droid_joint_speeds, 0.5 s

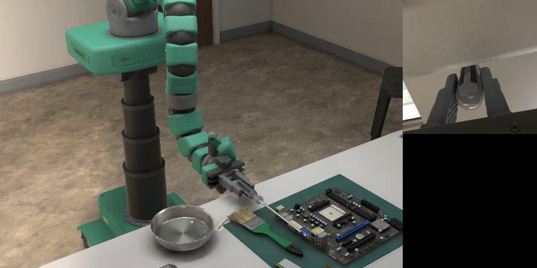R joints -17 31 21 23 -27 -31 1, 750 -52 39, 100 2 -3, -2 100 -1, 27. Torso joints 393. Camera 1759 -755 846, -77 44 -46, 52 85 -4

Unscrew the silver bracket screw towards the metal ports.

[0.15, -0.26, 0.20, 0.15, -0.29, 0.23, -0.59, 1.00, 0.000]
